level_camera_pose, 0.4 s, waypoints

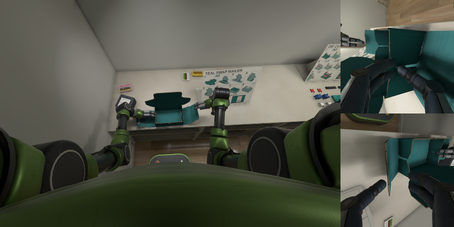R 202 832 391, -58 81 6, -81 -57 -14, 39, tips 0 -29 145, 12 28 147, -12 28 147. L -126 920 364, 91 40 6, -40 92 -3, 5, tips 0 9 144, 12 -13 147, -12 -13 147. Base. Camera 978, 0 92 39, 100 0 0
R550708348442581506419443486039t500500500i500500500m500500500 L469730341591540506460592497005t500500500i500500500m500500500 B500500500

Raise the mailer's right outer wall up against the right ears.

R559718349419559502441421484040 L469731341591541506460591497000t500502501i500503499m500503500
